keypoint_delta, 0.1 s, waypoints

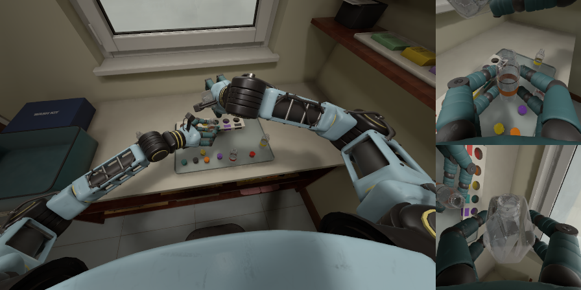R -5 312 401, -26 58 77, -29 -81 51, 50, tips 19 -33 131, 19 33 131, -19 33 131, -19 -33 131. L -25 430 359, 70 38 60, 65 -1 -76, 24, tips 19 20 130, 19 -21 130, -19 -20 131, -19 20 130. Base. Head -8 56. Camera 603, 0 83 56, 100 0 0

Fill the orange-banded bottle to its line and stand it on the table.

R497518497503485513508508495t500519496i500473492m500472492r500528492 L479476484473499535486498508t500485494i500525490m500525489r500476490 B500500500 E498499
